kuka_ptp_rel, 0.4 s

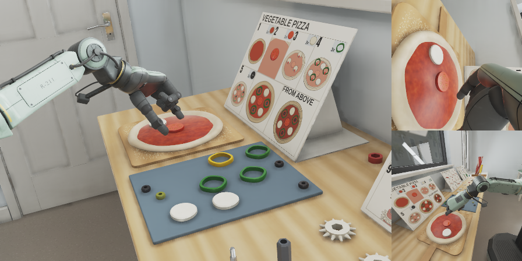R joints -10 6 97 -17 -57 -26, 655 32 929, 27 -50 -82, 88 47 0, 48, tips 21 11 149, 19 103 150, 8 52 89, -13 49 79. Torso joints 775. Base. Camera 103 -758 1299, 57 72 -39, 75 -66 -12

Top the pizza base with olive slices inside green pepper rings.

PTP_REL {A1 11.06, A2 -4.85, A3 5.99, A4 6.42, A5 0.46, A6 -8.24}
GRIP(49.2)
SET_thumb({thumb_x -0.9, thumb_y -0.2, thumb_z 0.1})
